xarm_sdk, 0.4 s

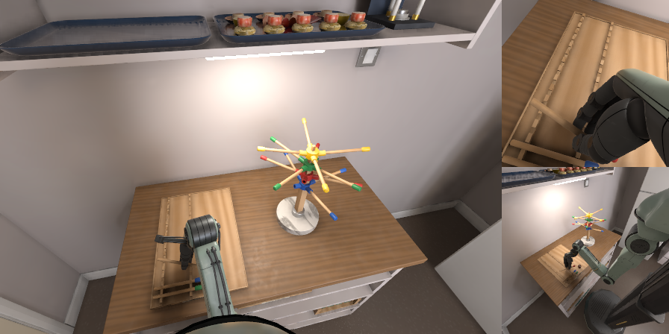R 471 138 84, -31 35 -88, 93 -9 -36, 5, tips 19 42 149, 30 66 150, 8 66 150, -14 51 67. Base. Head -11 43. Camera 112 -16 821, 72 -14 -68, -19 -98 0
arm.set_servo_cartesian([471.0, 138.3, 83.6, -157.6, -17.6, 77.6])
arm.set_gripper_position(38)
arm.move_thumb(19.3, 41.8, 148.7)
arm.move_index(30.4, 66.0, 149.8)
arm.move_middle(7.7, 66.0, 149.6)
arm.move_ring(-14.2, 51.1, 67.0)
base.move(0.0, 0.0, 0.0)
head.move(-11.0, 43.1)

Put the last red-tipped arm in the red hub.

arm.set_servo_cartesian([480.7, 102.2, 107.7, -137.0, -33.3, 57.1])
arm.set_gripper_position(0)
arm.move_thumb(20.3, 54.6, 145.1)
arm.move_index(29.5, 61.0, 148.0)
arm.move_middle(7.4, 60.8, 147.3)
arm.move_ring(-14.2, 51.1, 66.9)
